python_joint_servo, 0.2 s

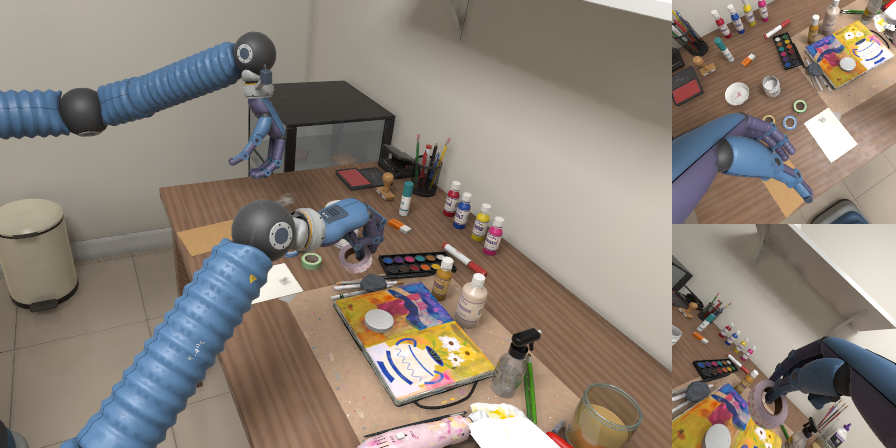R joints 63 42 -28 97 38 -54 21, 954 -350 960, 59 12 -80, 79 15 60, 6, tips 15 32 144, 24 53 143, 6 53 142, -9 36 58. L joints 91 15 -53 68 79 -104 59, 855 -13 967, -58 -34 -74, -80 4 61, 46, tips 15 -4 143, 23 -66 142, 6 -66 142, -10 -66 137. Torso joints 208. Camera 561 -952 1453, 41 74 -53, 90 -43 10
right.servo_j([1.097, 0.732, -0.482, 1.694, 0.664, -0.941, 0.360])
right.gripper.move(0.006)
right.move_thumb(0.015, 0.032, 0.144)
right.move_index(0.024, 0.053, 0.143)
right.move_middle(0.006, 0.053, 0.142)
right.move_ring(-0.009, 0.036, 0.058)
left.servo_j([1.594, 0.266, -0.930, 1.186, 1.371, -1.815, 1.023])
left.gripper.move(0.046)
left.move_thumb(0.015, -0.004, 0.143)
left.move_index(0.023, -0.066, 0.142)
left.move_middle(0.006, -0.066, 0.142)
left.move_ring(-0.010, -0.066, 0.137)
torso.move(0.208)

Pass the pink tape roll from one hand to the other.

right.servo_j([1.017, 0.770, -0.441, 1.808, 0.683, -0.809, 0.337])
right.gripper.move(0.000)
right.move_thumb(0.016, 0.046, 0.143)
right.move_index(0.022, 0.044, 0.139)
right.move_middle(0.006, 0.044, 0.139)
left.servo_j([1.606, 0.223, -0.947, 1.093, 1.483, -1.816, 1.060])
left.gripper.move(0.034)
left.move_thumb(0.015, -0.014, 0.144)
left.move_index(0.023, -0.062, 0.142)
left.move_middle(0.006, -0.062, 0.142)
left.move_ring(-0.010, -0.062, 0.137)
